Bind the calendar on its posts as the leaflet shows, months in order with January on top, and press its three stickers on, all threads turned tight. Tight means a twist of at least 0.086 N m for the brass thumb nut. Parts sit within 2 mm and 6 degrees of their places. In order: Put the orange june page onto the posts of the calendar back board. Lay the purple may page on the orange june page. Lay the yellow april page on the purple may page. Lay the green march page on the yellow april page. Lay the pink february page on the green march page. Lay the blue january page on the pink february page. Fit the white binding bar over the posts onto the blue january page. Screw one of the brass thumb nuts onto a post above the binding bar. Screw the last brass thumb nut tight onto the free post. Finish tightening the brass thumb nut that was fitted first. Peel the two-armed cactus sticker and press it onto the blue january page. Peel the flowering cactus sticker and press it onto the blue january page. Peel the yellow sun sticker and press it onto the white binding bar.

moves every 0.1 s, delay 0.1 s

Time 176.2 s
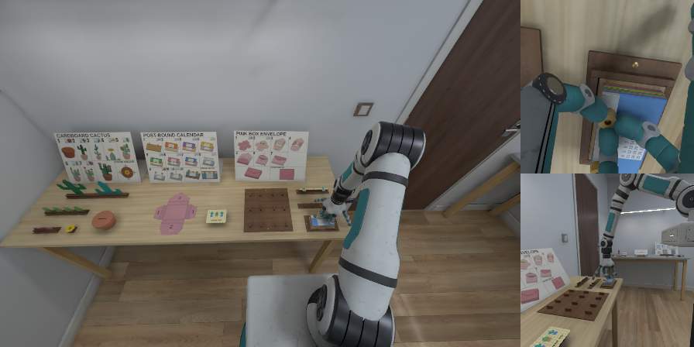C549 R588727376500600500427500431010t500487632i599468640m509510632r494511632l403469641e572573333

R500499499500520500500i498501501r506487489l502500501
R500499498500521500500
R500499498500521500500t500516486i497501501m488489487
R500499499500520500500
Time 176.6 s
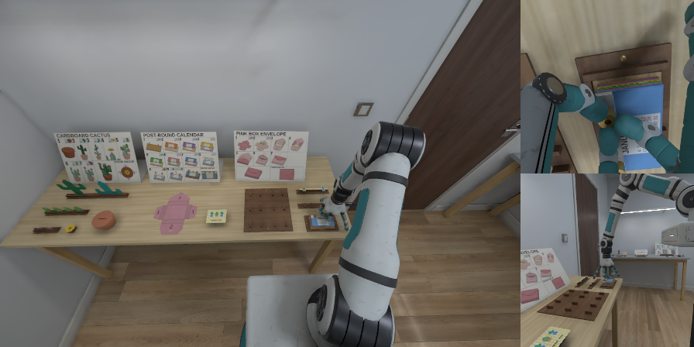C549 R588726376500600500410500456010t500487632i596469642m509509632r494511632l407469644e572573333

R500499499500520500500
R500499499500521500500i496501502l501501500
R500499499500521500500
R500500498501521500500
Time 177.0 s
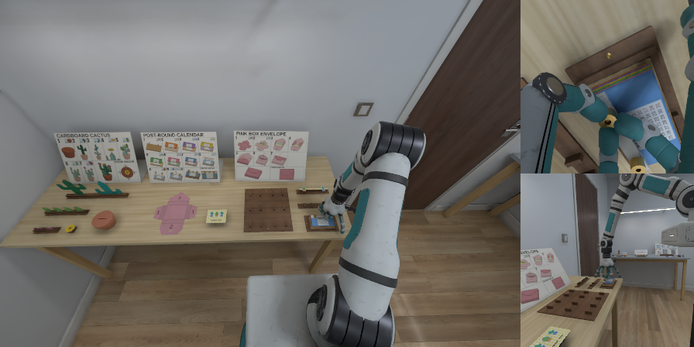C549 R588726376500600500401500485010t500487632i592470644m510509632r494511632l407469644e572573333

R500500498501521500500m487489487l503501501
R500499498500520500500
R500499499500520500500
R500499499500521500500
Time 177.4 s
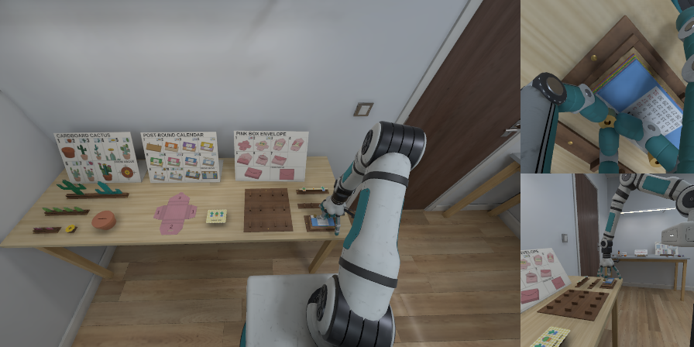C549 R588726376500600500401500516010t500487632i590471645m510509632r494511632l410471644e572573333

R500500499500521500500
R500500499500521500500
R500499498500521500500t501516486m485490487r504486489
R500499498500521500500
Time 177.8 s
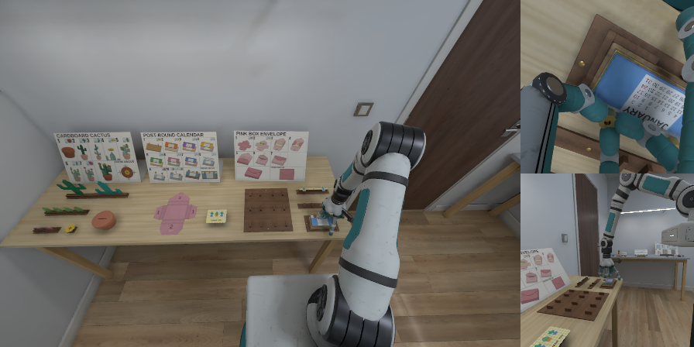C549 R588726377500600500411500545010t500487632i589471645m510509633r495511632l410471645e572573333

R500499499500521500500
R500499499500521500500
R500499499500521500500
R500499499500521500500
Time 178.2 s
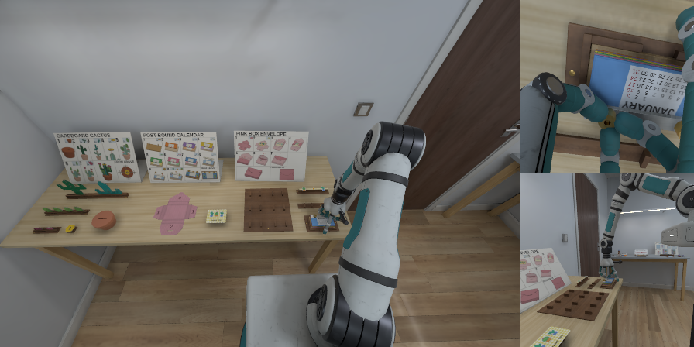C549 R588726376500600500428500570011t500487633i589471645m510509633r495512632l410471645e572573333

R500499499500521500500t501516486m484492487r503483488
R500499499500521500500
R501499499500516500500
R501500499500508500500
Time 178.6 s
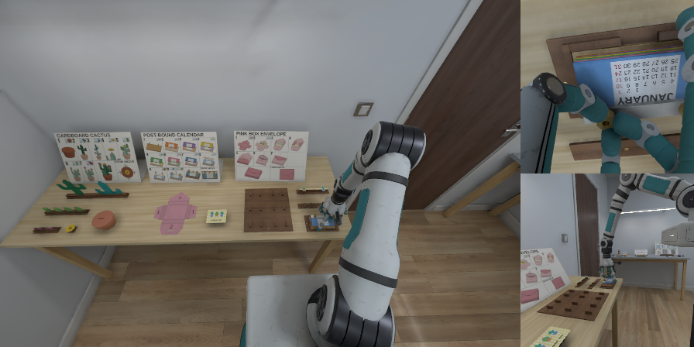C549 R588726376500600500453500588010t500487632i589471645m509508632r495513633l410471645e572573333

Rt501516486r502481487
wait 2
R500499499t501516486m486493488r501480487
Rt501516486
Rt501516486
Rt501516486m487493489r501479486
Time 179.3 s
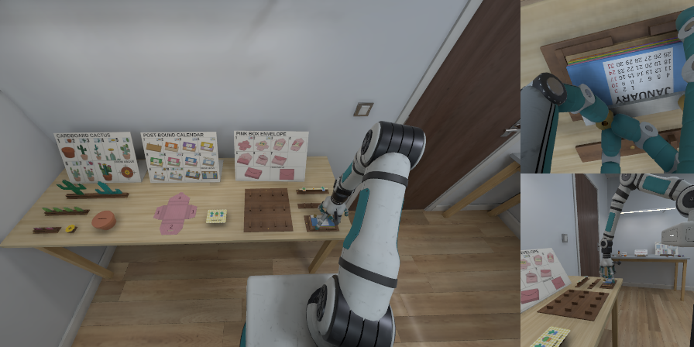C549 R587726376500600500459500591010t500487633i589471645m507509632r495513633l410471645e572572333

Rt501516486r500479486
Rt501516486
Rt501516485
Rt502516485
Rt501512490m492494493r500484490
Rt500504497m497499498r500495497
Rt500499500m500501500r500501500
hold
Rt500499500m500501500r499501500
Rt500499500m500501500
Rt500496500m502503500r497503500
Rt500494500i509497495m503506500r496503500l491497495
Ri515495491r496501500l487496492
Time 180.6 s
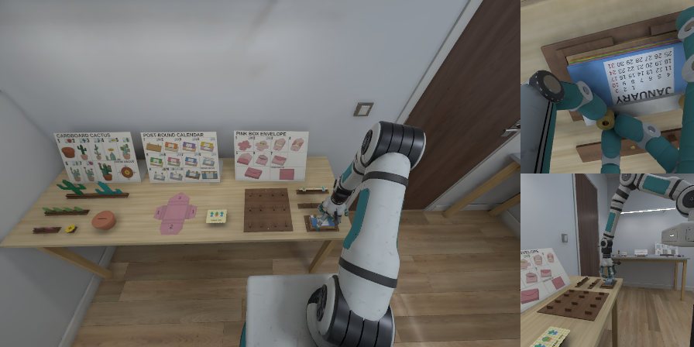C549 R587726376500600500459500591016t500484633i590471645m509511632r493516633l410471645e572572333

Rt500498500i515495490l487496492
Ri514495490r498499500l488496492
Ri510497492l491497494
Ri508498494l493497494
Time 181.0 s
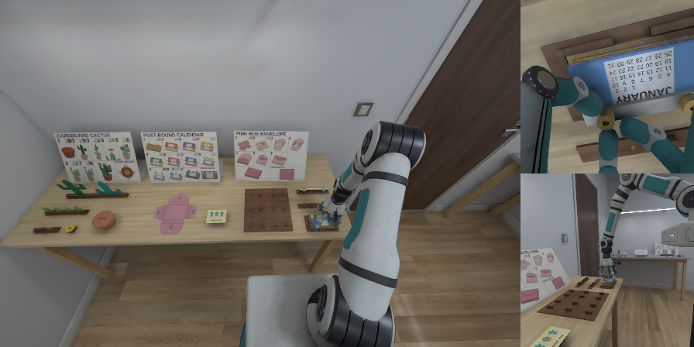C549 R587726376500600500459500591023t500480633i607465634m512516633r489516633l395466636e572572333

Ri504499496l494498495
hold
R499498499
R499491499
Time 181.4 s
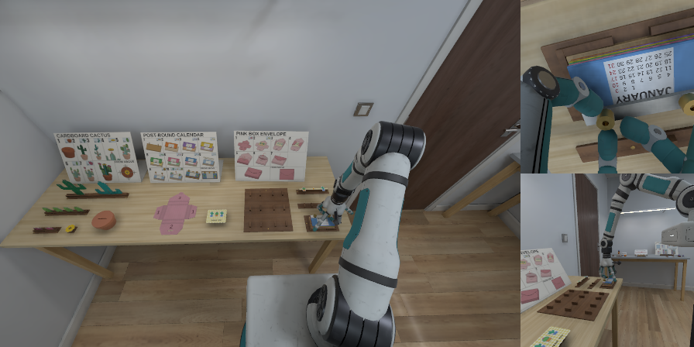C549 R587726376500600500459500591023t500480633i612464630m512516633r489516633l388464630e572572333

R496486499500503500500
R487488499500518500500
R478494499500533500500
R474498499500541500500
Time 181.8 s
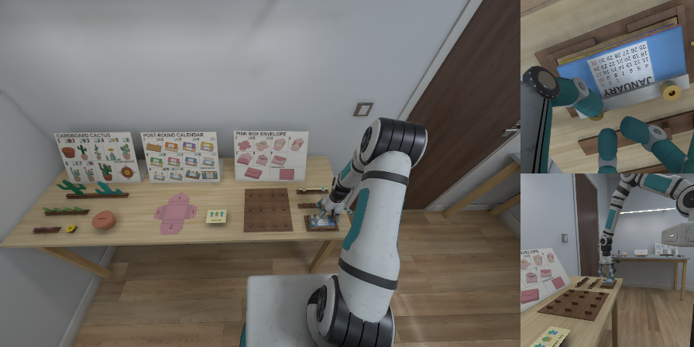C549 R583722376500600500476500597023t500480633i612464629m512516633r489516633l388464629e569569332

R473499499500542500500
R474502499500535500500
R478505499501525500500
R487510499501513501500
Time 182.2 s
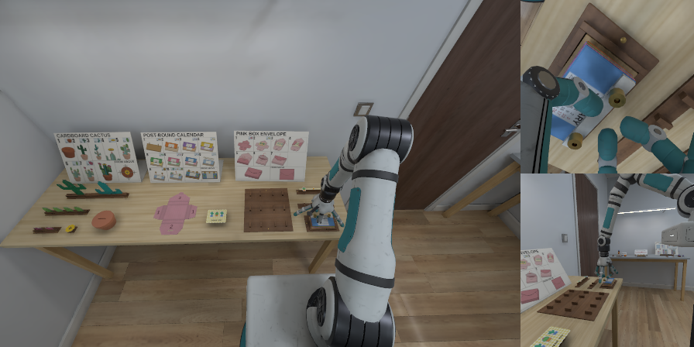C549 R572723376501600500530500595023t500480633i612464629m512516633r489516633l388464629e563568333

R495511498500504501500
R500507499
hold
hold
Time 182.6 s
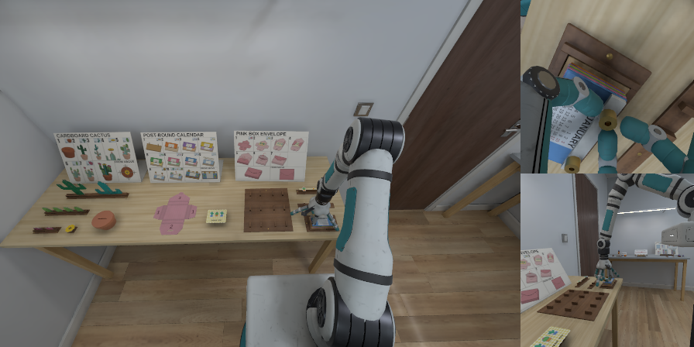C549 R570726376500600500537500593023t500480633i612464629m512516633r489516633l388464630e561571335

R500499499
hold
Rt500502500m499498500r501498500
Rt500505500m497496500r503495500
Rt500505500
Rt500505500m497496500r503495500
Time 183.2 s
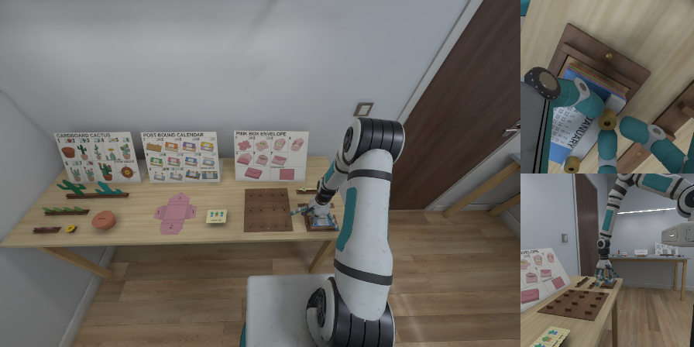C549 R570726376500600500537500593020t500482633i612464629m511515633r490515633l388464630e561571335

Rt500505500m497496500r503495500
Rt500503500m499500500r500499499
Rt500506494i499500501m496495495r504494494l502501502
Rt500512489i497501503m493490490r508490489l506502505
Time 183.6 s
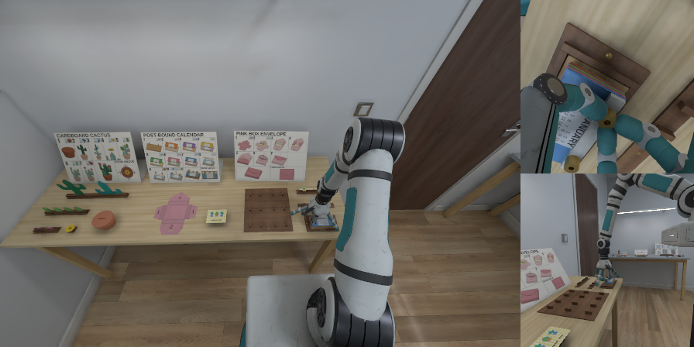C549 R570726376500600500537500593012t500487634i612464629m509512634r491511634l388464630e561571335

Rt500516485i494502505m490487487r510486486
R501499499500502500500t500514487i494502505m491488488l506502505
R501498499500505500500t500513489i494502505m491489490r509488489l506502505
R500498499500511500500t500510492i494502505m493491493r508490492l506502505
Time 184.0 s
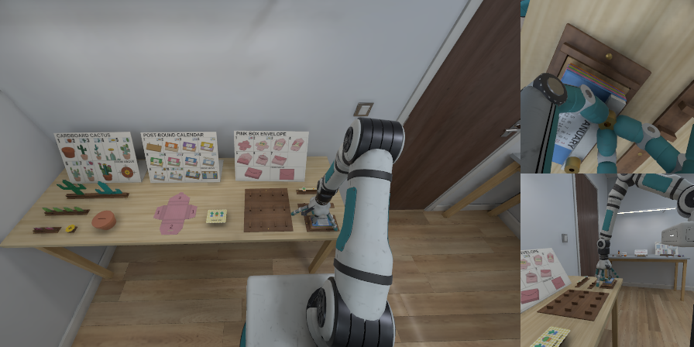C549 R570727376500600500539500592010t500488632i607465634m508511632r492511632l394466635e561571335

R500499500500517500500i494502504l506502504
R500499500500519500500i494502504m493491492l506502504
R501499499501519500500t500511491i493502504l506502504
R501499499501519500500i493502504l507502504
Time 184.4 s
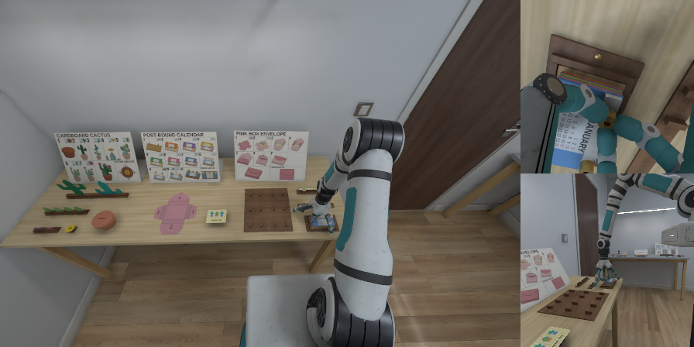C549 R570726376500600500560500580010t500488632i600468639m508511632r492510633l401468640e561571335

R500499499500520500500
R500499499500520500500i495502503
R500499499500519500500i495501503l503501502
R501499499500519500500
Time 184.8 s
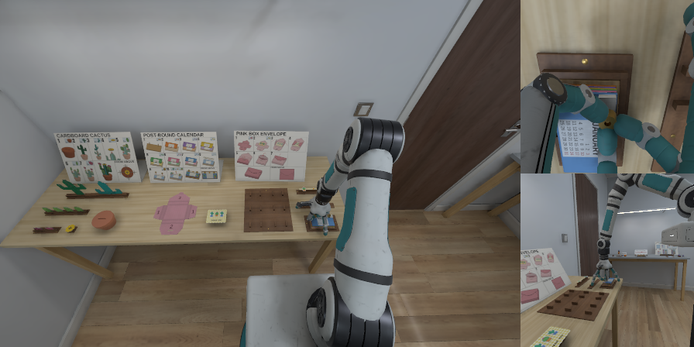C549 R570727376500600500580500560010t500488632i594470643m509511632r492511633l407470643e561571335

R501499499500519500500i496501502l503501501
R500499499500519500500l501500500
R500499499500520500500
R500499500500520500500m491492491l501500500
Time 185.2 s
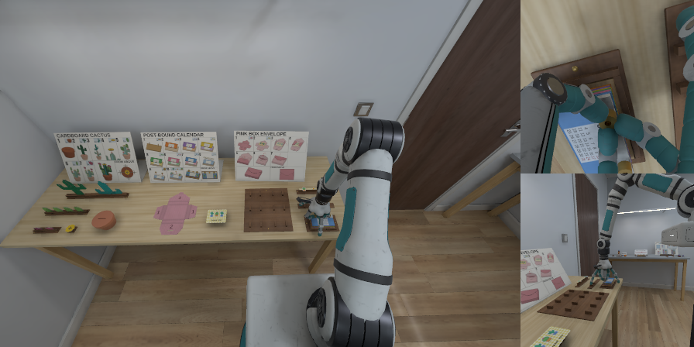C549 R570727376500600500594500534010t500487632i589471645m509510633r493511633l410471645e561571335

R501498500500519500500
R501498500501519500500
R500499500501519500500t500512490m489491490r507489490
R500499499500520500500t500514488m488490488r508487488
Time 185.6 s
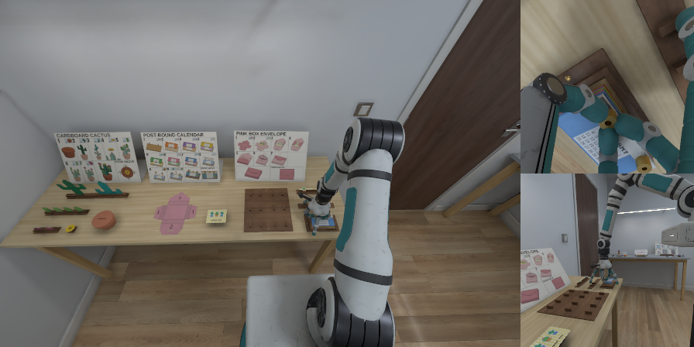C549 R570726376500600500600500506010t500487632i589471645m510510633r493511633l411471645e561571335

R500499499500520500500t500515487m488489487r508486487
R501499500500519500500m487489487
R501499500500519500500
R501499500500520500500
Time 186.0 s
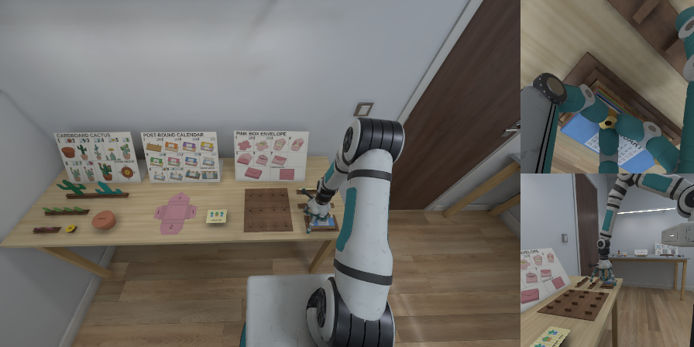C549 R570726376500600500597500478010t500487632i589471645m510510633r494511633l411471645e561571335

R501499499501520500500
R501499499501520500500
R501499500500520500500
R501499500500519500500
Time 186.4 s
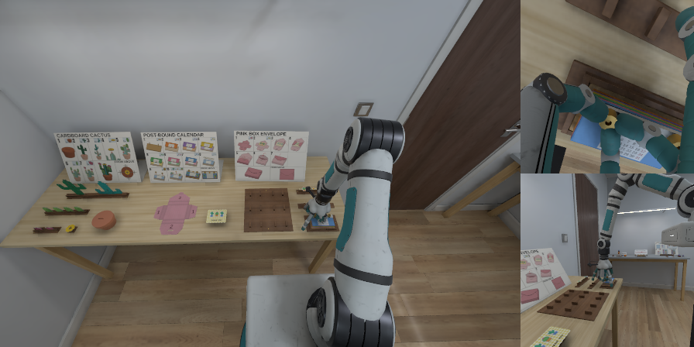C549 R570726376500600500587500450010t500487632i589471645m510510632r495512633l411471645e562571335

R500499499500519500500r505484487
R500499499500519500500
R500499499500518500500
R500499499500511500500m486492488r504482487
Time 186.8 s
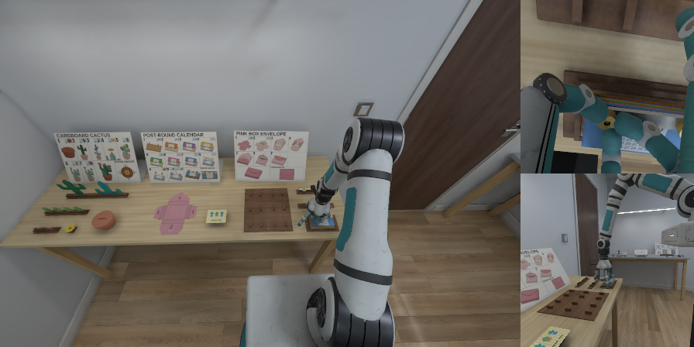C549 R570726376500600500570500428010t500488632i589471645m510509632r496513633l411471645e561571335

hold
hold
Rt500511491m491493492r503487491
Rt500503498m497498498r501496498
Rt500499500m500501500r500501500
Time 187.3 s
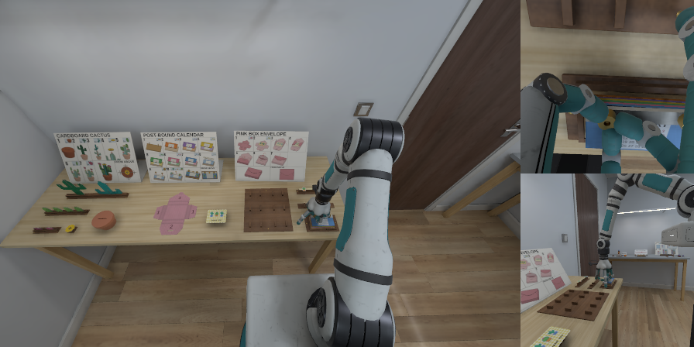C549 R570726376500600500565500424010t500487632i589471645m510509632r496513633l411471645e561571335

Rm500501500
Rt500499500m500501500r499501500
Rm500501500
Rt500497499m502503499r497502499
Rt500492499i509497495m503507499r493505499l491497495
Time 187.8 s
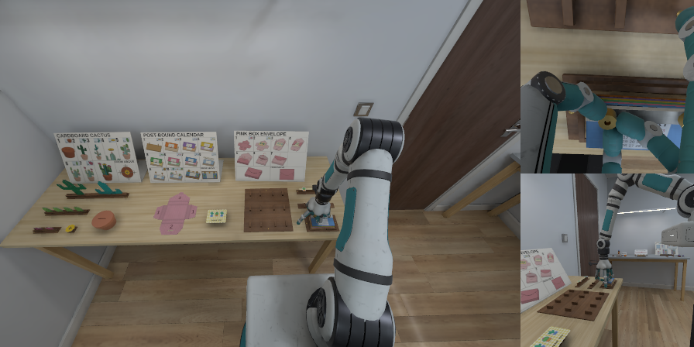C549 R570726376500600500565500424014t500485633i589471645m511510633r495515633l411471645e561571335

Rt500488499i516495491m505510499r491506499l487496492
Rt500489500i516495491m505511500r491507500l487496492
Rt500490500i515495490m506511501r492508500l488496492
Rt500493501i509497492m504508502r494507501l491497494
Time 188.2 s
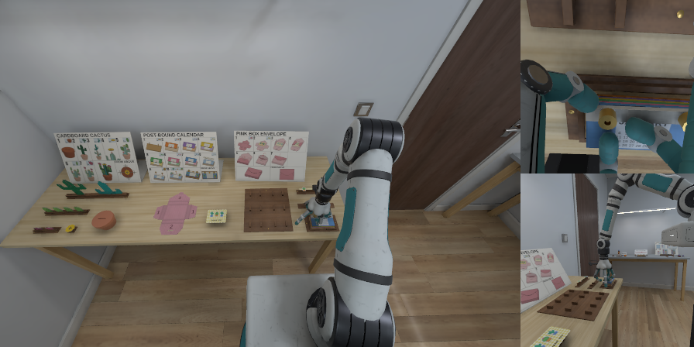C549 R570726376500600500565500424035t500473632i605466636m516520632r486521632l399467638e561571335

Ri505499495l493498495
Ri504499496l493498495
R501497499i502499498
R501489500i505498495
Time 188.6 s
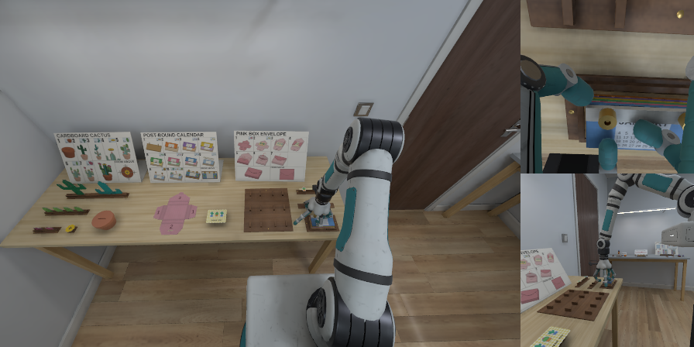C549 R570726376500600500565500424048t500468633i608465634m519526633r482526633l390464631e561571335

R502481502501497500500
R505480507500485500500r499500500l499500499
R508484513500472500500i503499498
R509491516500459500500
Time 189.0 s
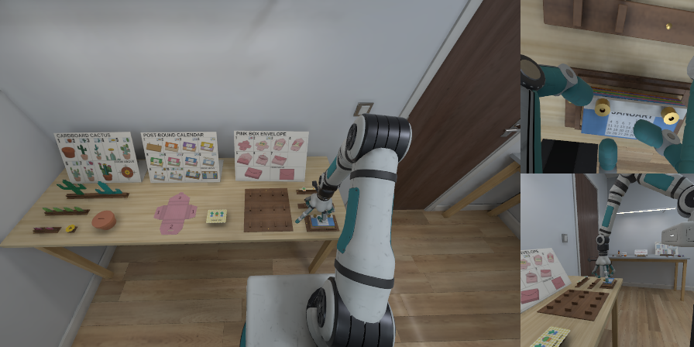C549 R571720379500600500576500435049t500468633i609464633m519526633r481527633l388464630e561567332

R509496517500451500500i504499496
R509499516500448500500i503499497
R509499516500448500500
R509499516500448500500
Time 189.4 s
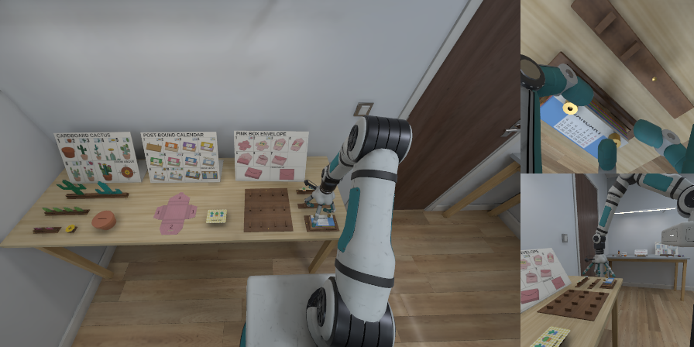C549 R575718386500600500600500500049t500468633i612463629m519526633r481527633l387464629e563568333

R509499516500447500500
R509500516500447500500
R510499516500448500500
R510500516500448500500
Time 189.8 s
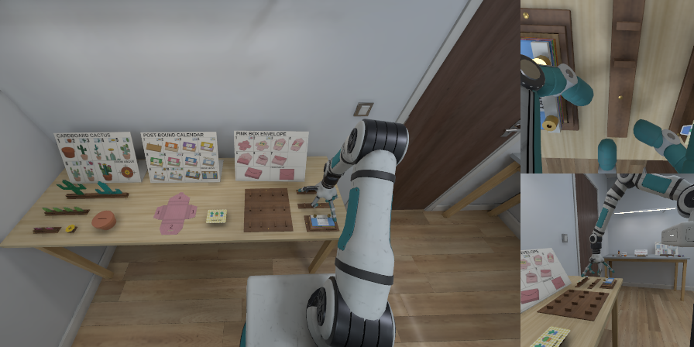C549 R579718393500600500571500571049t500468633i613463629m519526633r481527633l387464629e564572335

R510499517501449500500
R511499521501455499500
R514499526500465499500
R517500532500480500500
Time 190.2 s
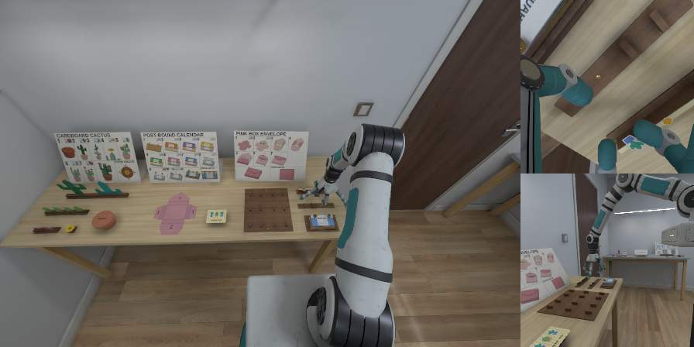C549 R583718402500600500508500600049t500468633i613463629m519526633r481527633l387464629e566577337

R518501534
R514506526
R509509515
R504506505
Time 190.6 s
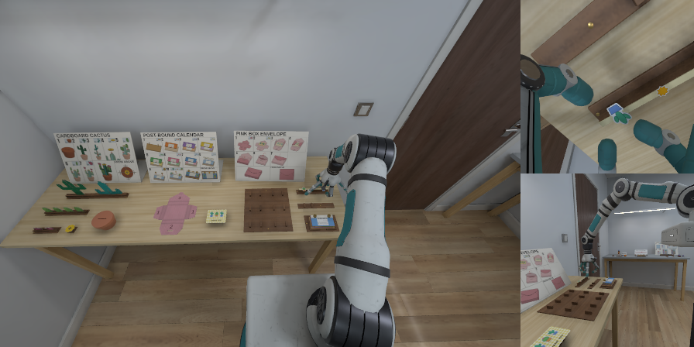C549 R590720414500600500497500600049t500468633i613463629m519526633r481527633l387464629e569587342

hold
hold
hold
R499501500
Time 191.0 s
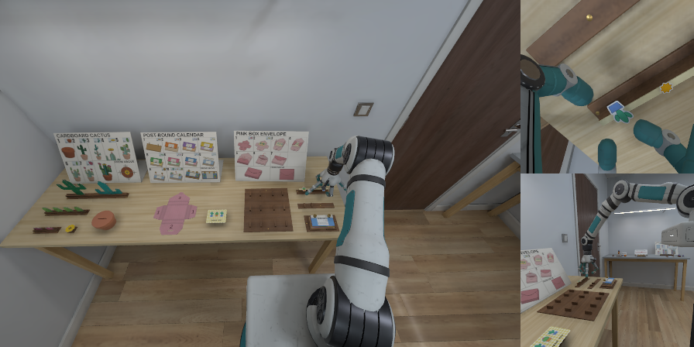C549 R590721415500600500497500600049t500468633i613463629m519526633r481527633l387464629e569590342

R499507500
R499513501
R500515501
R500513499
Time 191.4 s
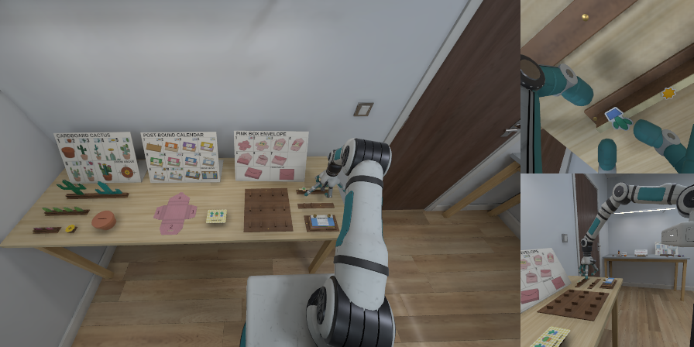C549 R590725416500600500497500600049t500468633i613463629m519526633r481527633l387464629e569592343

R500508499
R500503499
hold
Rr500500501
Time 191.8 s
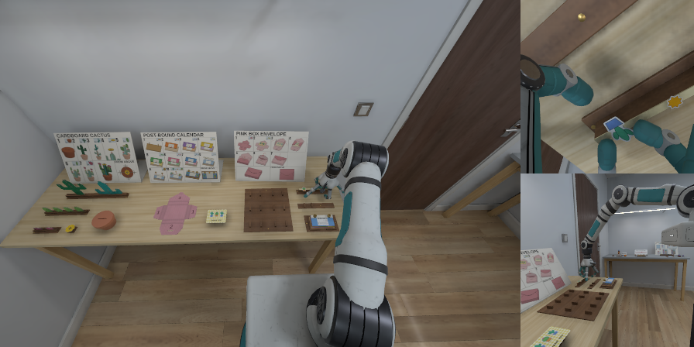C549 R590728416500600501497499600048t500468633i613463629m519526633r481526633l387464629e570595344

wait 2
Rt500503500m498498500r502497500
R500501498t500506500m496495500r504494500
Rt500510500m497496500
Rm497496500r503496500
Rm497496500r503496500
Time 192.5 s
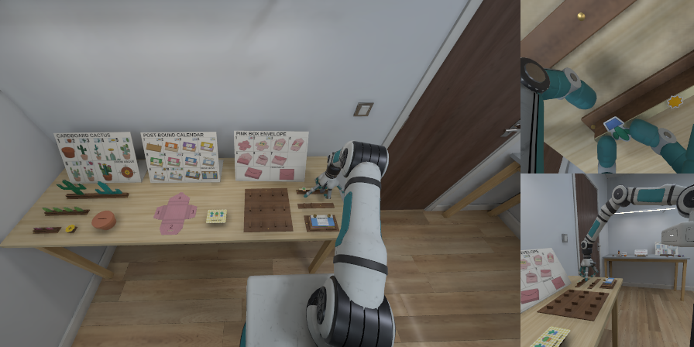C549 R590728416500600501497499600038t500473633i613463629m516522632r484522632l387464629e570595344

hold
Rt500502498i499501501m499499499r501499499l502500501
Rt500503498i494502505m499499499r501499499l506502505
R500499498r501499499
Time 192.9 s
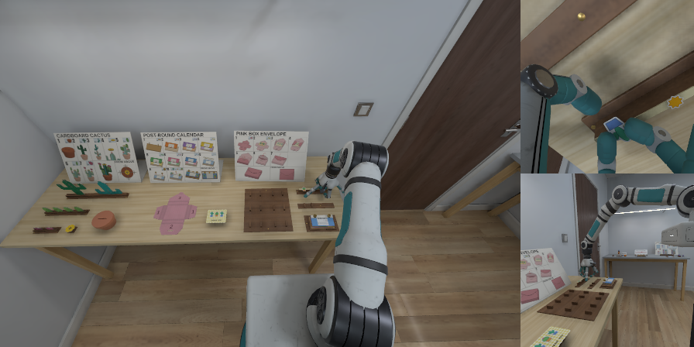C549 R590728416500600501497499600029t500479632i612464630m514519632r486518632l388464630e570595344

R500497499i494502505l505502504
R500496499i494502505l505502504
R500495499t500497501i505498495m499499501r500500501l495498496
R500492499i507498494m499499502r500500502l495498496
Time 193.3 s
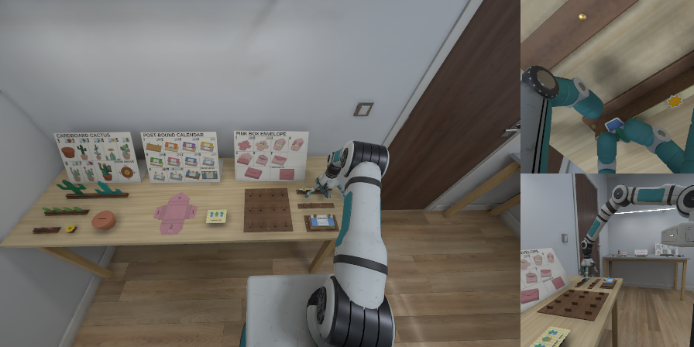C549 R590728416500600500497500600027t500481631i605466636m514519631r487518631l394466635e570595344

R500487499l494498495
R497483493t500499501l497499497
R493481482
R489485472m500500499
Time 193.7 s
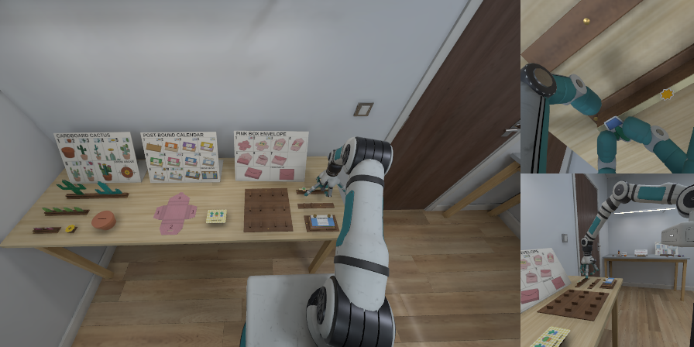C549 R589722414500600500497500600028t500478632i612464629m513518633r487518633l388464630e569591343

R486492465
R485498461r500500499
R484500460
R484499460
